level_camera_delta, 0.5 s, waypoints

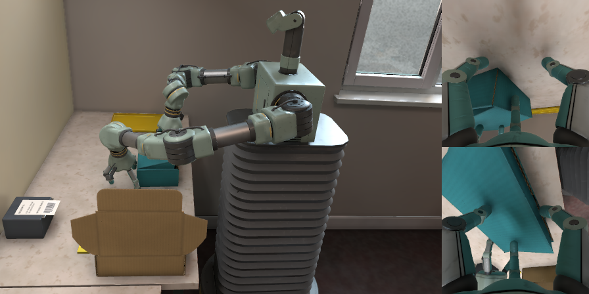R -158 741 1388, -14 99 -2, 62 7 -78, 90, tips 0 -53 147, 46 27 146, -47 24 146. L -287 811 1269, 8 93 36, -96 16 -21, 99, tips 0 57 147, 50 -29 147, -50 -29 147. Base. Camera 1627, 4 46 89, 100 -8 0

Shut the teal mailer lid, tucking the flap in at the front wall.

R510511502503500481517t500494500i506503500m493512500 L500500500500500500501t500500500i499500500m500500500 B500500500
